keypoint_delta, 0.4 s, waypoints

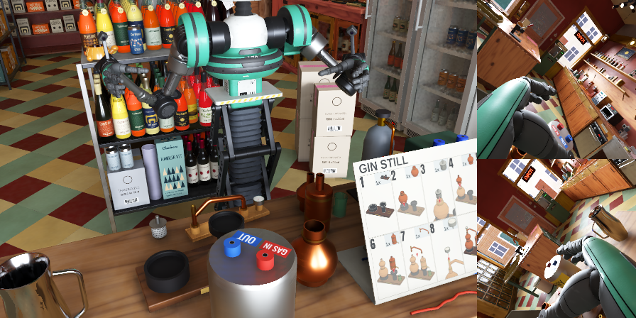R -327 328 1185, 91 3 -42, -42 5 -91, 96, tips 15 -12 123, 21 106 124, 4 106 125, -13 107 122, -28 104 102. L 266 316 1095, -79 7 -60, -59 12 80, 96, tips 15 12 123, 21 -106 124, 4 -106 125, -13 -107 122, -28 -104 102. Base. Camera 811, -1 46 89, 100 3 0

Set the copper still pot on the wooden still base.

R499499501501501500501501500 L499499501501500500501500500 B569465492
